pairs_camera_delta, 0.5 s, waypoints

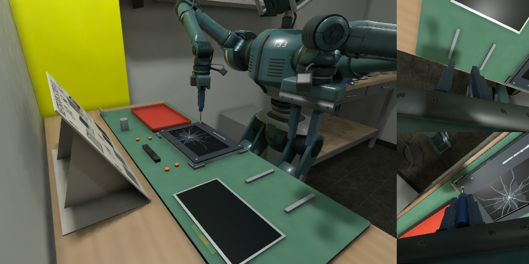R 11 -115 933, -2 91 41, 17 41 -90, 17. L 225 10 502, -2 91 41, -65 -32 69, 30. Base. Camera 392, 2 -91 -41

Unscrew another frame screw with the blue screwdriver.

R: position x=+0 y=+9 z=+4 rotation rx=+0.8 ry=-33.4 rz=-15.2 grip=-17 | L: position x=+0 y=+0 z=+0 | base forward=+0 left=+0 turn_left=+0.0
